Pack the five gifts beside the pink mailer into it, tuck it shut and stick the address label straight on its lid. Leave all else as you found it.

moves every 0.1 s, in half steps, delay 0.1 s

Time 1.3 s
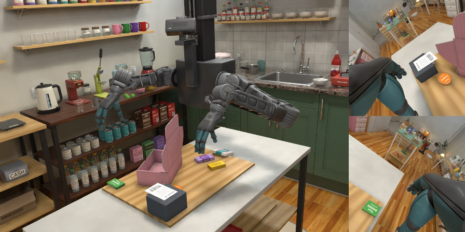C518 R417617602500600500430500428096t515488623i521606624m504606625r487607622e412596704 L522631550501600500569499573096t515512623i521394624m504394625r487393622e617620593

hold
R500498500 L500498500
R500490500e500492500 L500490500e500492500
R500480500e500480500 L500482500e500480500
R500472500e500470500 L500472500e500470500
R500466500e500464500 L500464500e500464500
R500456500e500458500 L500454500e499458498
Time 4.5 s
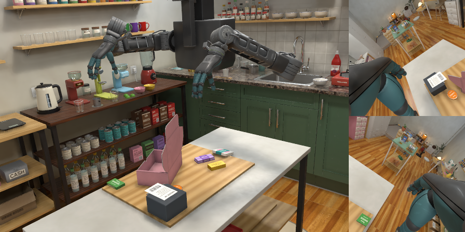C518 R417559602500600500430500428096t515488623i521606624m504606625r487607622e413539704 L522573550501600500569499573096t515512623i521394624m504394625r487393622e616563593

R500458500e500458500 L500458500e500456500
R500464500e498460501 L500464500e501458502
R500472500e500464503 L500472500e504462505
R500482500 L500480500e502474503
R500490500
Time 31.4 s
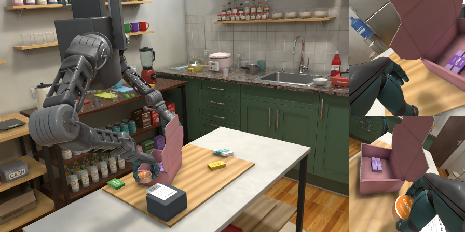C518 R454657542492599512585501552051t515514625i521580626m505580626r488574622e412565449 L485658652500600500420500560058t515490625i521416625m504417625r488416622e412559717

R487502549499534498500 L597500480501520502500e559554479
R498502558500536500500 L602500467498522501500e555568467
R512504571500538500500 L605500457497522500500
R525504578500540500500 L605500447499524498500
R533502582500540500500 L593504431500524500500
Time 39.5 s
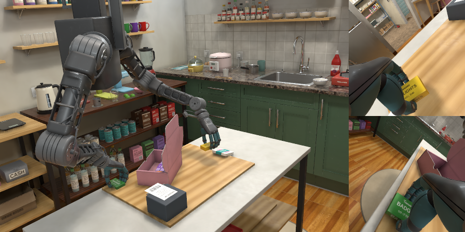C518 R416683579500600500569500573048t515513625i521577625m504577625r488577622e398593480 L530664627500600500449500586037t516481624i521429625m504429625r487429621e448587695

Rt500502500i500499500m499500500r500495500 L429474592500476500500
R500500500t500508499i500497500r500499500 L409484575500476500500
Rt500514498i500494499m500500499r500499500 L397490559500476500500
Rm501498499r500497499 L387498546498476501500
Rt500512499i500492499m501495499 L386500537501478502500e435424540
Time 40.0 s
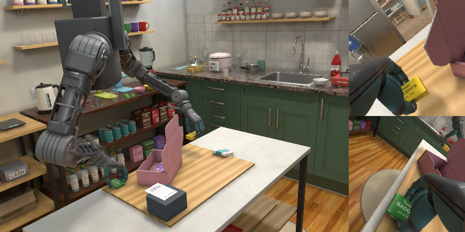C518 R416683579500600500569500573046t515514624i521575625m503576625r488574622e398593480 L510658648501600500432500573037t516481624i521429625m504429625r487429621e430570713

L388502520501478502500e440438527
L392502505498478501500e433460510
Rt500513498i500494499m500497499 L403504472498474501500e403508480
L415506439498472501500
L438506406500472500500
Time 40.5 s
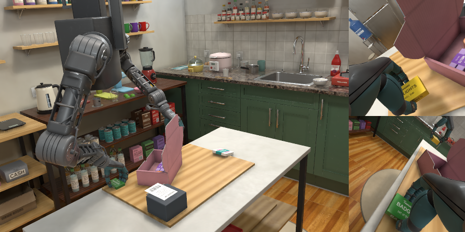C518 R417683579500600500569500573045t515514624i521574625m504574625r487573622e398593480 L483658651500600500419500559037t515481624i521429625m504429625r487429621e411558718

L460506388501474502500
L475504382501476502500
L480502378500478500500
L479508381500480500500
R500500500 L480518385500480500500
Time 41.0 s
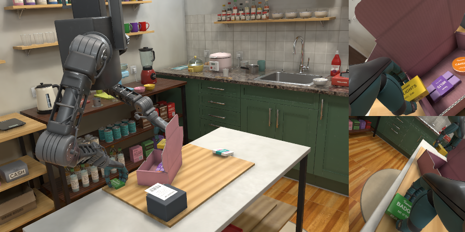C518 R417683579500600500569500573045t515514624i521575625m504574625r487573622e398593480 L473659625500600500408500539037t515481624i521429625m504429625r487429621e386580690

L487542418500486500500t499488498r501501500e473538393
L494570458e496526438
L498576491500498500500e511520472
L500562500e513514483
L500544500e510510490
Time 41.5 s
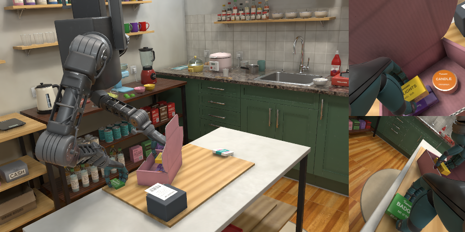C518 R417683579500600500569500573045t515514624i521575625m504574625r487573622e398593480 L470671608500600500404499529037t515481624i521429625m504429625r488429622e380590667

L500532500e507508492
L500520500e504504495
L500508500e502502499
hold
hold
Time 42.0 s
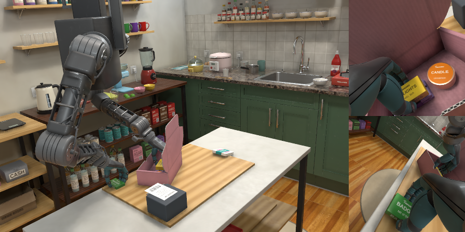C518 R417683579500600500569500573045t515514624i521575625m504574625r487573622e398593480 L470678607500600500404500529037t515481624i521429625m504429625r488429622e382591665

hold
R500476500 Lt500492499i500504500m500502500r500501500
R500448500 Lt500498500i500501500m500501500r500501500
R508422501500506500500e498484477 Lt500502500i500499500m500498500r500498500
R518412501500514500500e494486482 Lt500503500i500497500m500496500r500496500
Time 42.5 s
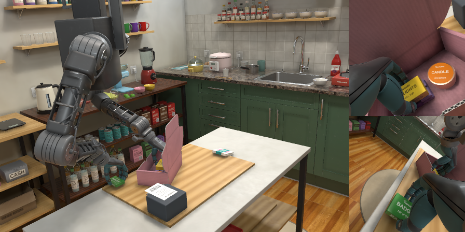C518 R417678579500600500569500573045t515514624i521575625m504574625r487573622e398592478 L470678607500600500404500529038t515482624i521429625m504428625r488429622e382591665

R536418505500526500500m499498500 Lt500506500i500492500m500492500r500490500
R548436507498534501500 L500496500t500519500i500479500m500483501r500482500
R557456510500540500500 L500476500t500527499i500471499m500473500r500476502
R560468510500542500500 L501450502i500475499m500475500r500475500
R562478509500542500500 L498420504t500513498m500483499r500483499
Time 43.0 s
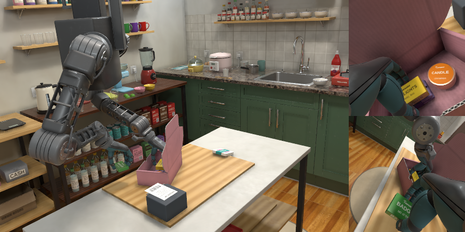C518 R426661581500600500583501555045t516515624i521575625m503575625r487573622e395591479 L470676607500600500404500529075t515499625i521408626m504411626r488410623e382591665

R564486510500540500500 L496406515500502500500
R564492510500540500500e495522551 L498424551498504501500i500499500
R566496511499542498500e497524557 L498456588497508502500
R567498513499542498500 L500482614494512502500
R568502512500542500500 L499494620494512502500
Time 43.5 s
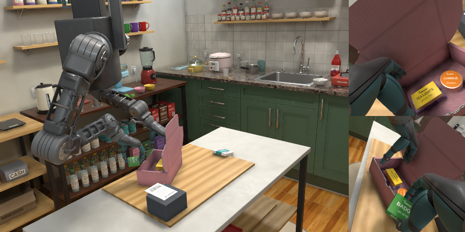C518 R442657583500600500597501522045t516515624i521575625m503575625r487573622e392596491 L470659616499600499405499531096t515512623i521394624m504394625r488394622e380583679

R569504509500542500500 L506500620492512503500
R567506510500542500500 L519502613494512505500
R566510511499540498500 L551504596494514505500
R564518510499538498500 L581506572494516505500
R550544503500530500500e525516551 L608506542494514505500e638482555
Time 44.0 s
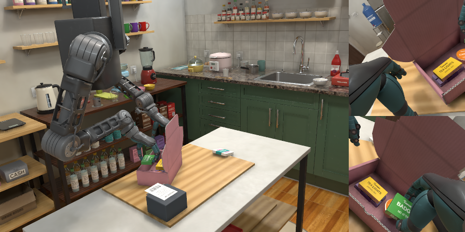C518 R458659586500600500599500486045t516515624i521575625m503575625r487573622e392601508 L473658644495600493409499542096t515512623i521394624m504394625r488394622e396564710

R532568503500518500500 L617508521494512505500e611514520
R512570499500508500500 L618508502494512505500e587540493
R502554499 L616508496494512505500e583548481
R498538501 L619506497495512504500e584548475
R500528500 L622508497495510504500e584550465
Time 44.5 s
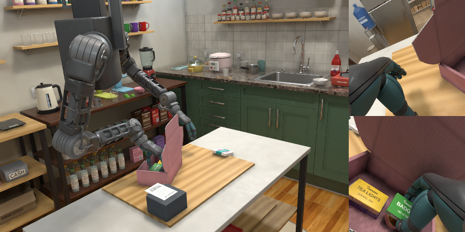C518 R466672587500600500596500471045t516515624i521575625m503575625r487573622e397604517 L501661650490599489415497553096t515512623i521394624m504394625r488394622e423567715

R500516500 L622506497495512504500e581554455
L621506495494512505500
L621506495494512505500
L619508497495510504500
L613508499497510502500
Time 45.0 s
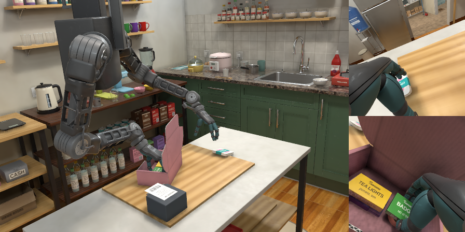C518 R466676587500600500596500471045t516515624i521575625m503575625r487573622e398604517 L531663650484598485421497561096t515512623i521394624m504394625r488394622e444580703

Rt499512499i499493499m501497500r501498500 L603508498497510502500
L580504498497508502500
L554504500498506501500
L526504501
hold
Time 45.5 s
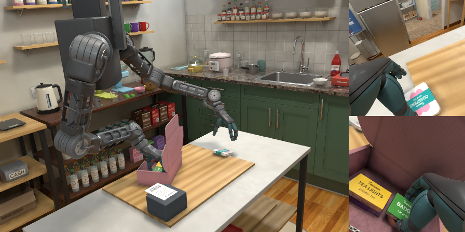C518 R466676587500600500596500471045t515514624i521574625m504574626r488574622e398604517 L554664649481597483426497567096t515512623i521394624m504394625r488394622e465585687

hold
L500500503
hold
hold
Rt500509499i500495499m500498499 L496520495
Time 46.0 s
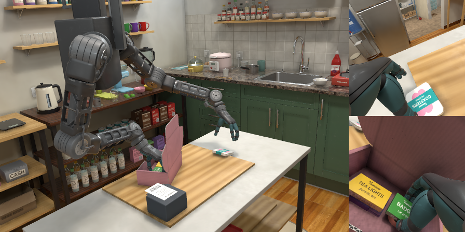C518 R466676587500600500596500471045t515514624i521574625m504574626r488574622e398604517 L555664649481597483426497568096t515512623i521394624m504394625r488394622e466584686

Rt500503500i500498500m500499500r500499500 L493542490
Rt500499500i500501500m500501500r500501500 L487564482497500500500
Rt500497500i500503500m500503500r500504500 L485570483
Rt500495500i500505500m500506500r500506500 L488562487
Rt500493500i500510500m500510500r500511500 L491546492
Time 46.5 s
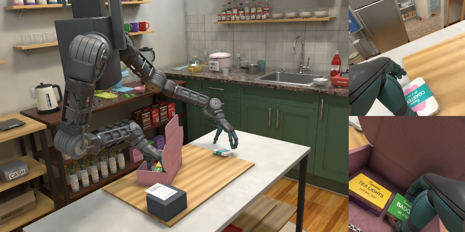C518 R466676587500600500596500471050t515512625i521577625m504576626r488576622e398604517 L552677646481597482426498568096t515512623i521394624m504394625r488394622e467588680

Rt500497500i500508500m500508500 L495532494
Ri500505500 L495524496
Ri500501500 L498514497
Rt500501500
hold
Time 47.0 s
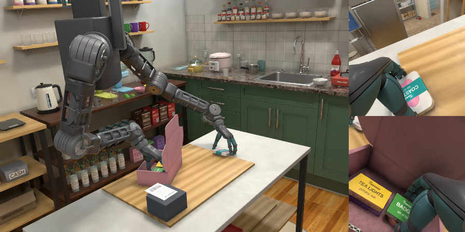C518 R466676587500600500596500471062t515508625i521585625m504585626r488586622e398604517 L551684645481597482426498568096t515512623i521394624m504394625r488394622e469590674

hold
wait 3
Lt500490501i500505501m500505500r500505500
hold
Li500505501m500505500
Lt500499500i500497499m500505500r499505500
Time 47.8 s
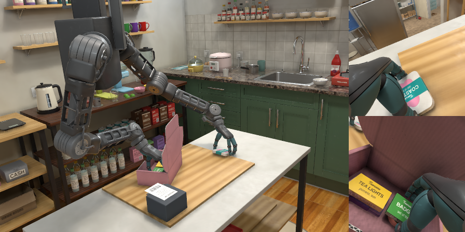C518 R466676587500600500596500471062t515508625i521585625m504585626r488586622e398604517 L551684645481597482426498568091t515505624i521401626m504398625r488398622e469590674

Li500495499m500505500
Lm500505500r500505500
Lm500501500r500505500
Lt500490502i500502501m500501501r500502500
Lt500482502i500507502m500503500
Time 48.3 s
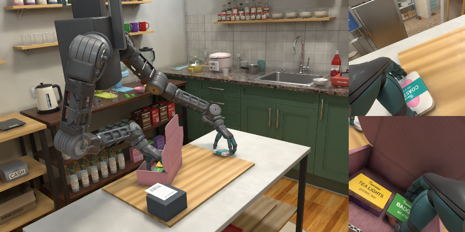C518 R466676587500600500596500471062t515508625i521585625m504585626r488586622e398604517 L551684645481597482426498568091t515506624i521396625m504403625r487404622e469590674

Lt500477502i500510503m500505501r500503500
Lt500481501m500507500
Lr501505501
Lr501505501
Lm501507500
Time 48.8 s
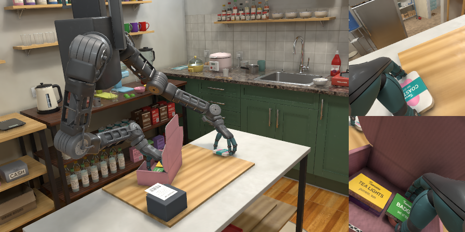C518 R466676587500600500596500471062t515508625i521585625m504585626r488586622e398604517 L551683645481597482426498568086t516502625i521400626m503402625r487403621e469590674

hold
R500498500
R500490500e500492500 L500490500e501490504
R500476500e500476500 L500476500e501474504
R500460500e500460500 L501458502e499460506
R500448500e497454500 L503444500e494454509
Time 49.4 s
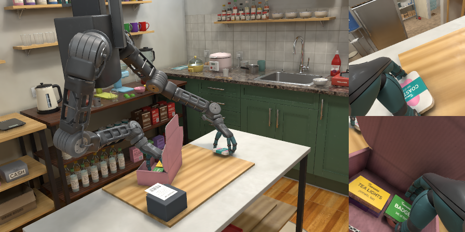C518 R466673587500600500596500471062t515508625i521585625m504585626r488586622e398602517 L551680645481597482426498568086t516502625i521400626m504402625r487403622e469588675

R500446500e497454500 L500442500e494454512
R500452500e500456500 L500450500e496456505
R500456500e500456500 L500456500e500456500
R500458500e500456500 L500456500t498482501i500505501e500456500
R500458500e500456500 L500456500e500456500
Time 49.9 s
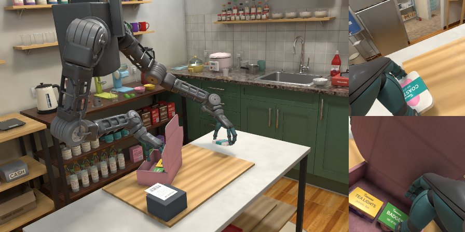C518 R466660587500600500596500471062t515508625i521585625m504585626r488586622e398591517 L551668645481597482426498568086t516502625i521400626m504402625r487403622e468576676

R501462502e501456502 L500462500e502458496
R500474500e504460502 L502474499e508462487
R500488500
hold
L498500501
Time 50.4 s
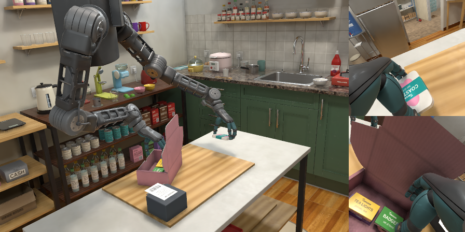C518 R466654587500600500596500471062t515508625i521585625m504585626r488586622e398582517 L551661645481597482426498568086t515502625i521401626m504402625r487403622e470567674

hold
hold
R490500480503498500500t500503500i500496500m500496500r500497500 L485486503502502499500
R481500457506496501500t500501500i500499500m500499500r500494500 L463476507502506499500
R465500429508494501500t500506500i500497500m500498500r500494500 L428480513502514496500
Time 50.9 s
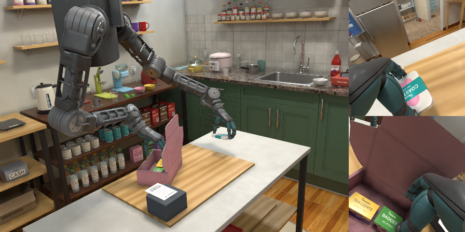C518 R465654584500600501596501472059t515509625i521583625m504584626r488584622e397582516 L550659645482597483427498568086t515502625i521401626m504402625r487403622e468567676

R457500415513494501500t500504500i500495500m500495500 L405492516502518496500
R453500403514494499500t500504500r500495500e472456381 L391498521502520496500
R457500398516492501500t500504500i500495500m500495500e483448376 L388498520502522496500
R482498394516492501500t500504500i500496500m500495500e500442376 L388498520502522496500
R507500395518490501500t500504500 L387500521502522496500
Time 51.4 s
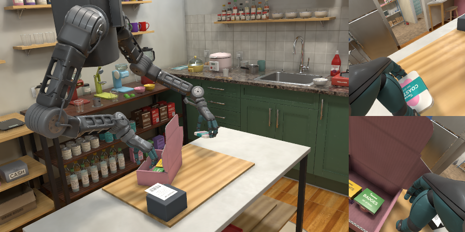C518 R455653562498599512598504478048t515515625i521578625m504578626r488577622e391573490 L525657650483598488439499579086t515502625i521401626m504402625r487403622e448566693

R546500411520490503500m500498500 L387502521502522496500
R576500431518490504500t500510498i500494499m500497499 L388500523502522493500e438460551
R600498454517492503500t500503500i500498500m500499500 L387500521504522495500
R605500464514492502500t500499500i500501500m500500499 L387500521504522495500
R609500472515492504500t500496501m500501500e582498469 L387502511502524496500
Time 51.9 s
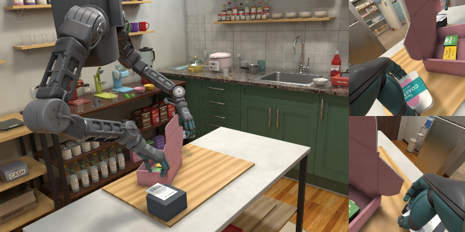C518 R470653545494596527599510487036t515522624i521572625m504574625r488576622e401563468 L496658655486599494455499589086t515502625i521401626m504402625r487403622e431557706

R604498483517490503500i500502500e585498477 L390502499501526494500
R585498514520490503500 L403500467502528493500
R556498546520490503500 L419502433502530493500
R523500555515492504500 L447502405501528494500
R505500544 L474502390501524494500
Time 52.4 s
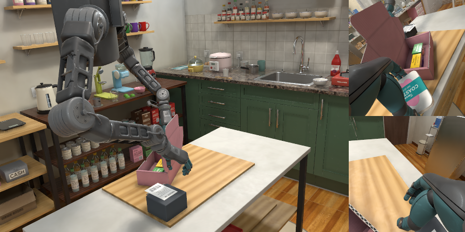C518 R490653548489591541599514497041t515519625i521575625m504575625r488576622e420564465 L472658648491600499477499597086t515502625i521401626m504402625r487403622e421550712

R495500524503498500500 L489500384501522494500
L491502383500522493500
L492500384498522494500
L491502383499522496500
L492502384501522494500
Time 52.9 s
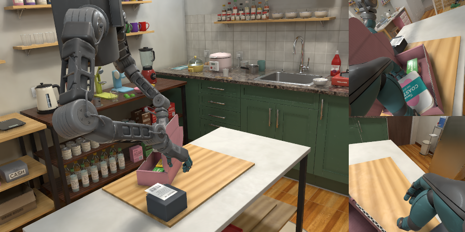C518 R490653552488590543599514499041t515519625i521575625m504575625r488576622e421567468 L469659619496600500497500600086t515502625i521401626m504402625r487403622e423562701

L491508390501522494500
L493530416499516496500
L496552448499510496500
L499558478
L500546493500502500500
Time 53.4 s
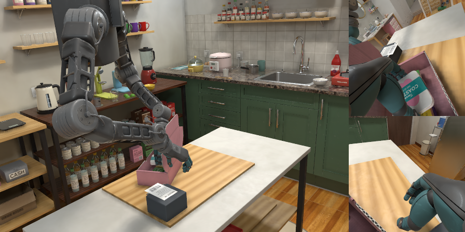C518 R490653552488590543599514499041t515519625i521575625m504575625r488576622e421567468 L468666598500600501511499599086t515502625i521401626m504402625r487403622e427574686

L501534502
L501524502
L498514501
hold
hold
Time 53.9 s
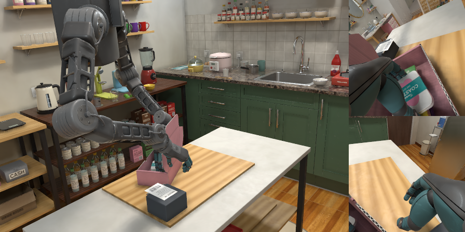C518 R490653552488590543599514499041t515519625i521575625m504575625r488576622e421567468 L468673597500600500511500599086t515502625i521401626m504402625r487403622e429577681

hold
L498504501
L498506501
hold
L498506501
hold
hold
hold
L498508501
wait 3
R480500503
R459500505
R444502512501500494500
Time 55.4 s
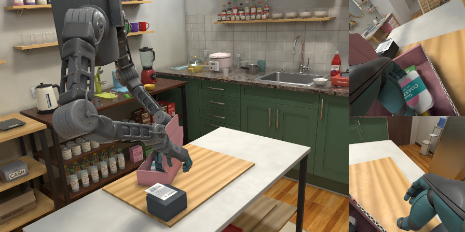C518 R489653553488590543599514499041t515519625i521575625m504575625r488576622e420567468 L468673597500600500511500599086t515502624i521401626m504402625r488403622e429577681

R450500517500500490500
R454500529501500492500e453508520 L498506504
R462500536e467512522
R470492544500500497500e477514522
R477480547t503497500
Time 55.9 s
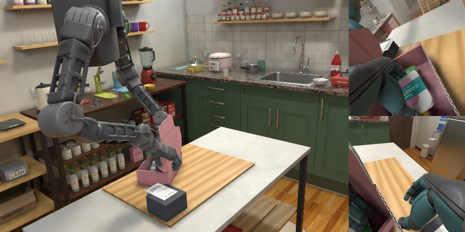C518 R478653557492590543600509499039t513521624i521575625m504575625r488576622e409568471 L468673597500600500511500599086t515502624i521401626m504402625r488403622e429577681

R487470547t504496500 Lt500482501i500504501m499507500
R495466544t505496500
R500466540t506496500
R504468532
R503480520t506498500
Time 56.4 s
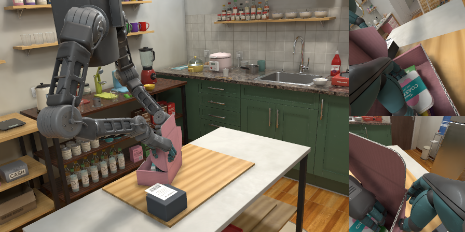C518 R475647567493590542600508499042t512518624i521575625m504575625r488576622e407570475 L468673597500600500511500599086t516502624i521400626m503402625r487403622e429577681

Rt506500501
R501498504
Rt504502501
hold
Rt503502500
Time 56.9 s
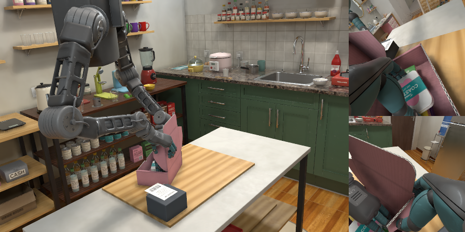C518 R475644570493590543600508499043t516517625i521575625m504575625r488576622e407571476 L468673597500600500512500599086t516502624i521400626m503402625r487403622e429577681

Rt503502500
Lt498483501m501507501
R500500493500502500500t503497500i500504500m500504500r499503500 L497508502t499490501i500502501m500504501r500503500
R495500474t502497500 Lt500499500i500501500m500501500r500501500
R493498450500504500500t502496499 Lt500502500i500498500m500498500r500498500
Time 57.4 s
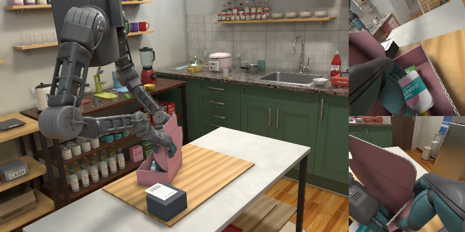C518 R475644570493590543600508499043t516518625i521576625m504575625r488576622e407571476 L468673597500600500511500599086t516502624i521400626m504402625r487403622e429577681

R494498428499502498500e493458450 Lt500504500i500497499m500496500r500497500
R487496428494502492500t501498499e478456454 Lt500507499i500496499m500491500r500494500
R469496441489502481500t498500500e447462479 L498506504t500508498i500496499m500490500r500494500
R448496466485504473500e416472507 Lt500508498m500490500r500494500
R441494481482504469500 Lm500492500r500496500
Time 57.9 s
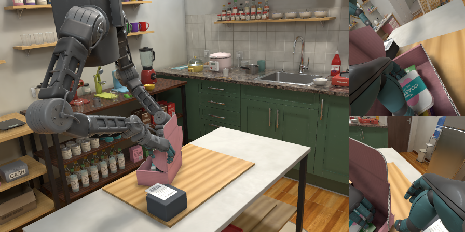C518 R472643555499592540600502497050t518514624i521579625m504579625r487579622e401562467 L468673597500600499511501599096t516510623i521396625m504397625r487397622e429577681

R444494484482504469500t499501500 Lt500501500
R445494486482502469500 Lt500498501
R449496488483502473500
R461496491486502478500 Lm501502501
R476498495492500486500 Lm501503501
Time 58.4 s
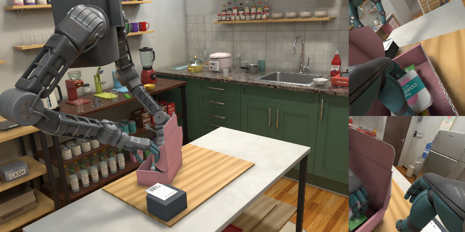C518 R459642550524593526597476496049t516515624i521579625m504579625r487579622e380556474 L468674597500600499511501599096t516514623i521395624m504389625r487393622e429577681

R490498497497500492500 Lt499498501m501504501
Lm500505501
Lm500505501
Lm500506501
Lm500507501
hold
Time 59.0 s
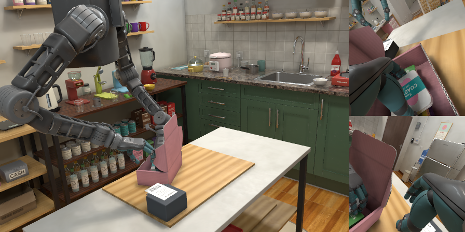C518 R456641549531592523595469497049t516515624i521579625m504579625r487579622e377555475 L468674597500600499511501599096t515512623i521395624m504390625r487393622e429577681

Lm500507501
hold
Lm500505501
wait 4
R476502508498500497500t499492500i500508500m500509500r500509500 L498480504t500487502i500511501m500511501r500508500
R447504516495500494500t499480500i500520500m500520500r501518500 L498454504t500484501i500514501m500513500r500512500
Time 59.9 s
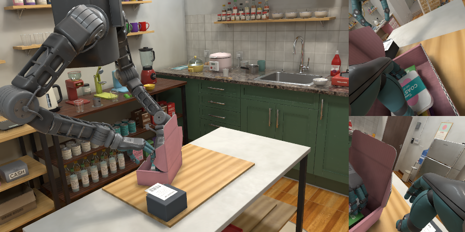C518 R456641549531592523595469497049t516515624i521579625m504579625r487579622e377555475 L468673597500600499511501599096t515512623i521395624m504395625r487393622e429577681

R414508529494500492500m500519500r501518500 L495420506500496500500t500486501i500513501m500512500r500512500
R403510534493502488500t500487500r500513499 L493404508494490499500t500490500i500511500m500511500r500512500
R399512552490502483500 L488400514487482499500t500489500i500511500m500512500r500512500
R415512570489502478500i500501500 L483408520482474499500t500488500i500510500m500512500r500512500
R468512588489502478500 L482416526479468498500t500490500i500511500m500512500r500512500
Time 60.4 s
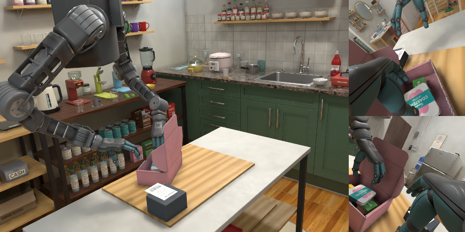C518 R435643558541590516591459498089t515494624i521599625m504599625r487600622e371554481 L466653599501600494503505600059t515490625i521416626m504416625r487413622e424571691

R526510595490502480500 L483422525479466498500t500498500i500505500m500505500r500505500
R569508593490502483500 L493426520478466497500t500498500i500505500m500504500r500505500e447444546
R580506588491502484500 L499426518476466495500t500497500r500504500e448446538
R583506583492502486500 L506428515476466495500t500497499i500504499e451452531
R586506583492502486500 L514428512478466494500t500498500i500501500e453458520
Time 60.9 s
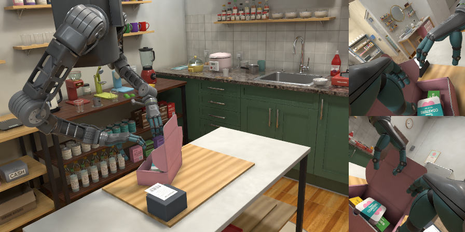C518 R445645580556583508583444501090t515494624i521599625m504599625r487600621e373566503 L464633604508597477475524594043t515483625i521425626m504425625r487424622e411557704

R587506580492500486500 L523430508480466493500e448468506
R583506573493500488500 L530430503480466490500e441478494
R578504545494500492500 L538432502480466490500
R569502516 L546434498480468490500
R551500495499500498500 L568454487485476493500
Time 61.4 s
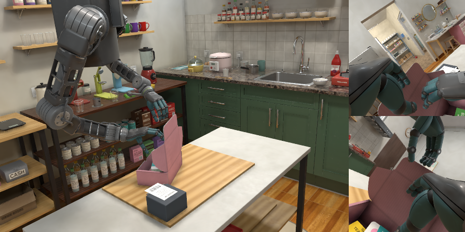C518 R466646597564577503577436504090t515494624i521599625m504599625r487600621e385576523 L472615605523591465452542577041t515482625i521426626m504425625r487425622e398550705

R533500491 L585480477492486496500
R517500493 L575518480498494497500
L543546488
L513556498
L504546499
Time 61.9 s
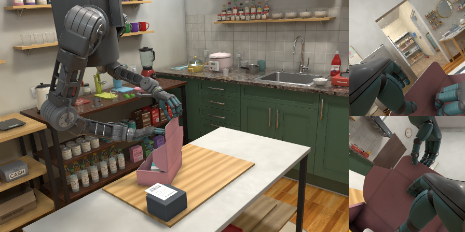C518 R472646595565576502576435504089t515494624i521599625m504599625r487600621e388578523 L487616601529588462446548570041t515482625i521426626m504425625r487425622e399560697

L500528500
hold
hold
hold
R506504501 L488500507499500498500
R510506500 L476502511496498498500
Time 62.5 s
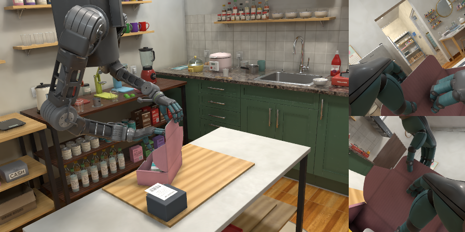C518 R472646595565576502576435504089t515494624i521599625m504599625r487600621e388578523 L487621601529588462446548570041t515482625i521426626m504425625r487425622e403561698

R510508500 L468504514495498496500
R506510498 L466504511494500495500
R506512498r500502500 L466506511492502493500
R506512498 L466508511491500494500i501503499
R508512497r499506500 L467512509491500494500i501504499
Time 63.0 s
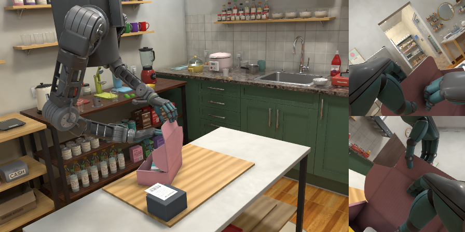C518 R472648596565576502576435504089t515494624i521599625m504599625r488596622e390579524 L480622604533585459448553567043t515482625i520422626m504425625r487425622e405554705

R508512497m500501500r498507500 L469512508491502494500i501506499e535476527
Rr498508500 L480508507495502496500i501507499e529484519
Rr497508499 L490502503i501508499e514492509
Rm500501500r497509499 Li501509499
Rr497509498 Li501510499
